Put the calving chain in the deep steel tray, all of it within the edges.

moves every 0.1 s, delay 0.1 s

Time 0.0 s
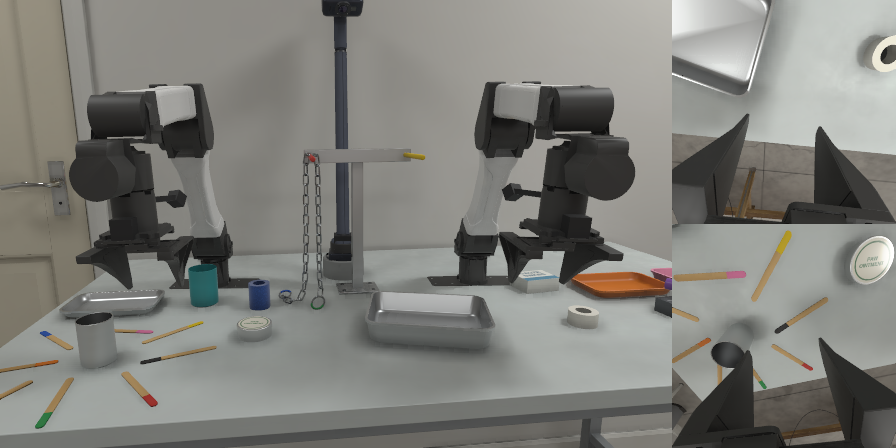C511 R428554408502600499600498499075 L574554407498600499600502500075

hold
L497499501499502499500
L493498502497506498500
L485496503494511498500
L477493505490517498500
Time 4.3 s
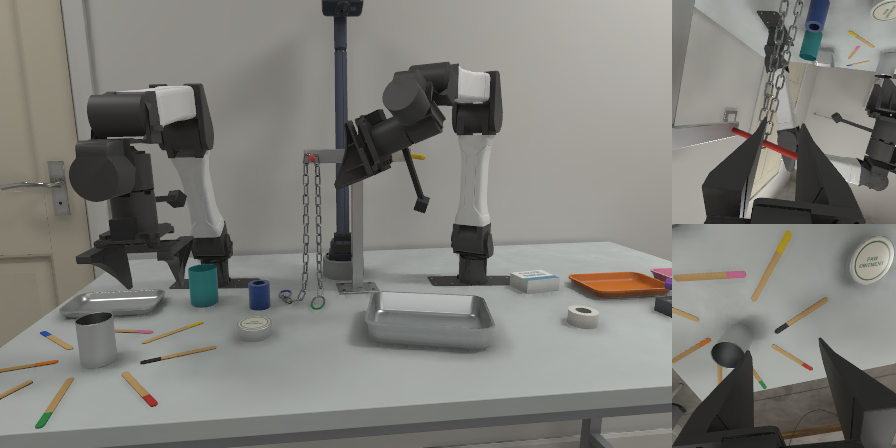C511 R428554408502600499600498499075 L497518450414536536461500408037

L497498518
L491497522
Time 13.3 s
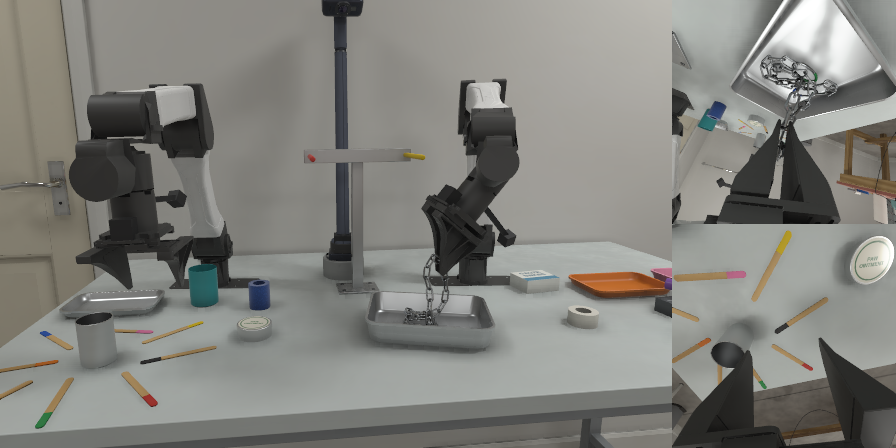C511 R428554408502600499600498499075 L541561430440579489529508405009

L506544489495503489500
L505535489495503491500
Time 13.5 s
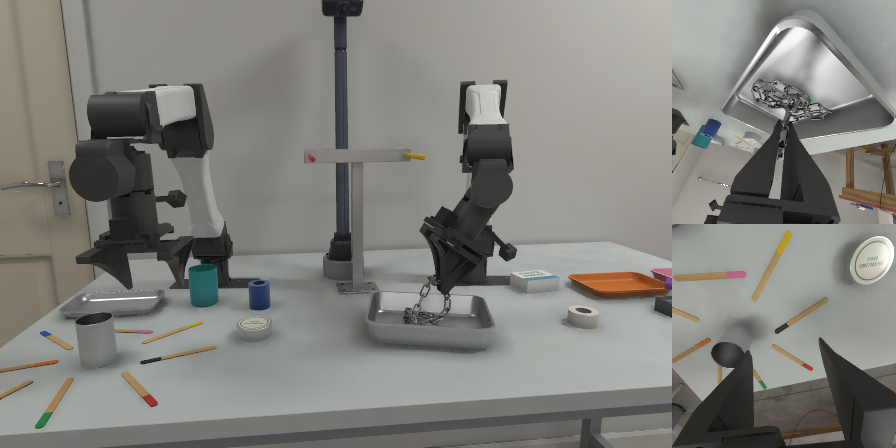C511 R428554408502600499600498499075 L542568430445583490528508404009

L504527490495503492500
L503519491
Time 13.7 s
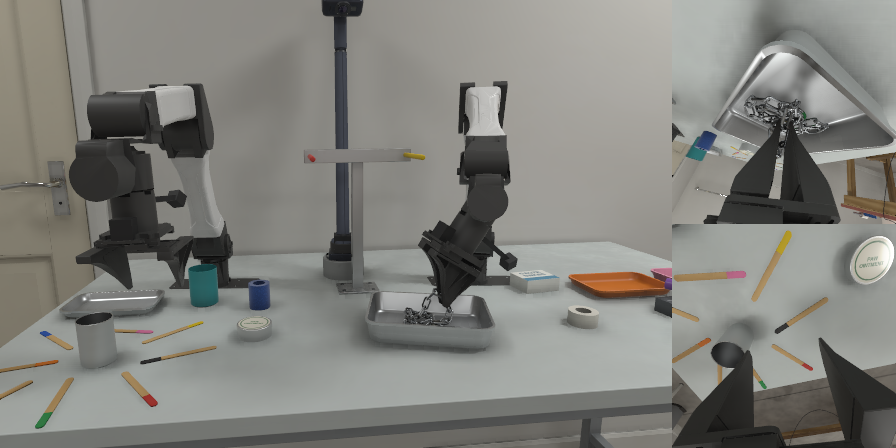C511 R428554408502600499600498499075 L543573429448585490528505404009

L502514492
hold
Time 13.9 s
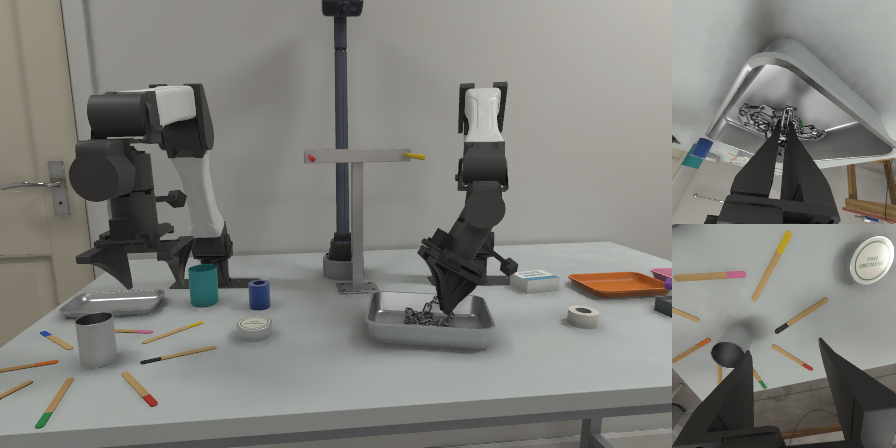C511 R428554408502600499600498499075 L543574429449586489527504404009

hold
hold
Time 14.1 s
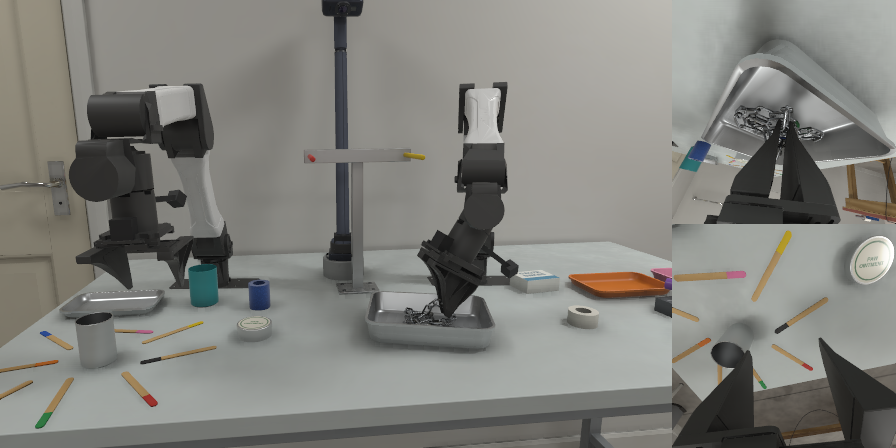C511 R428554408502600499600498499075 L543574427450586488527502404009

hold
L501508499500501498531
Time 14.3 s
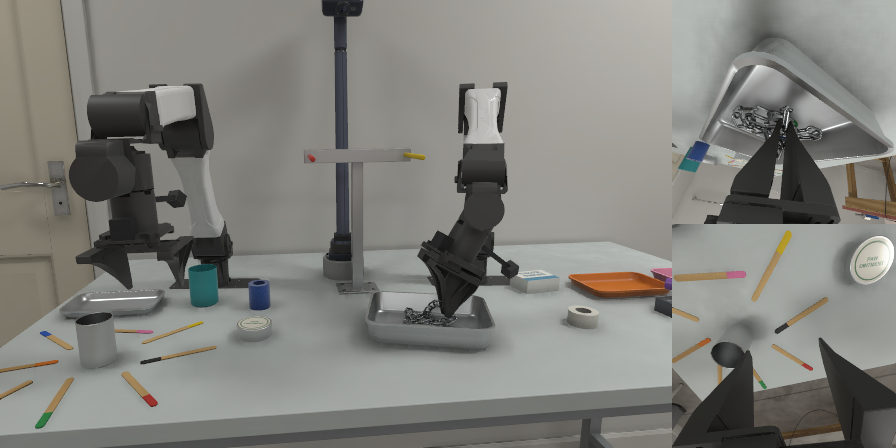C511 R428554408502600499600498499075 L543574427450586488527502404009

hold
hold
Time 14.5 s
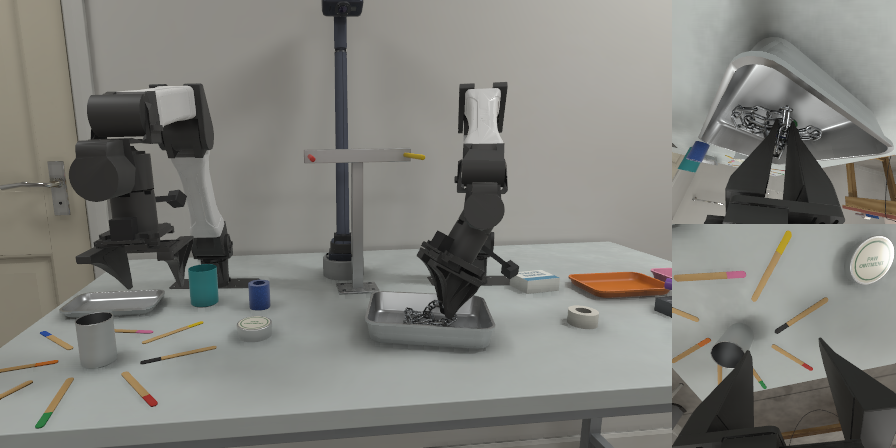C511 R428554408502600499600498499075 L543575427450586488527502404040

hold
hold
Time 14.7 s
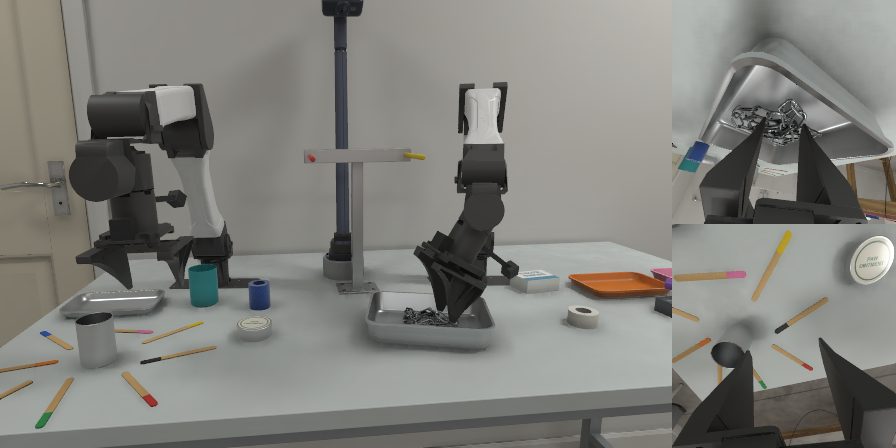C511 R428554408502600499600498499075 L543574427450586488527502404040

L500500499499501500500
L499490499498501501500
L497475499498500505500
L495457498497499508500
L491440498496498512500
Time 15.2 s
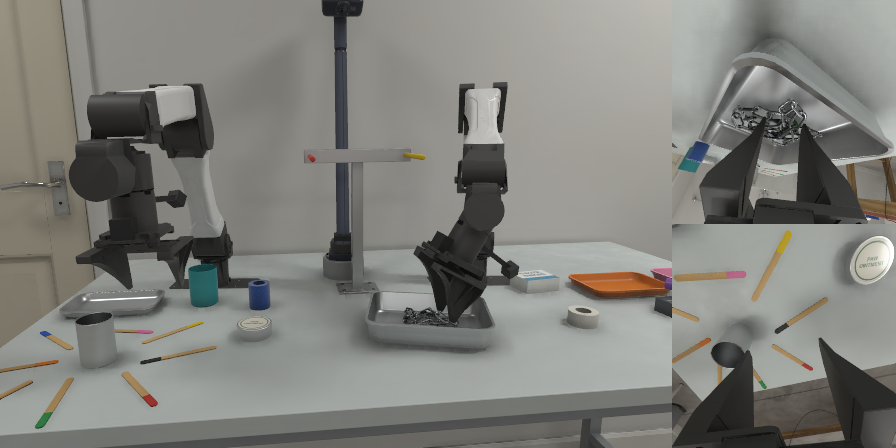C511 R428554408502600499600498499075 L543573427449585488528503404040

L489428497494498515500
L489426500495497516500
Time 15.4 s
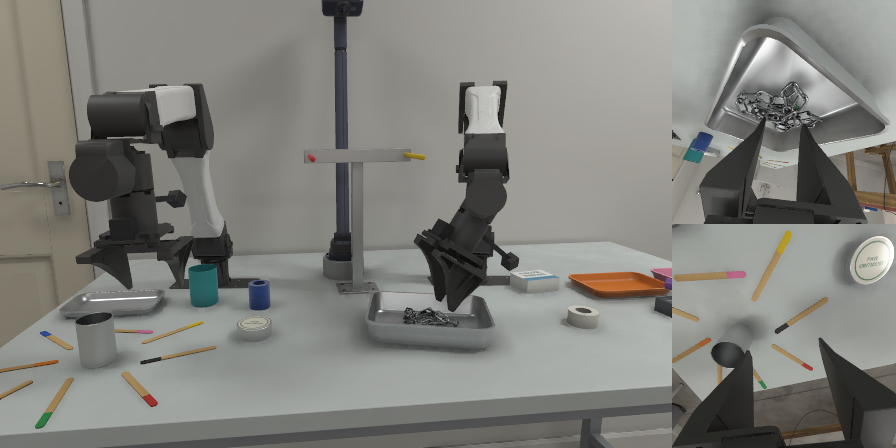C511 R428554408502600499600498499075 L542564425445582483528499404040

L490431506498497516500
L492441509501497514500
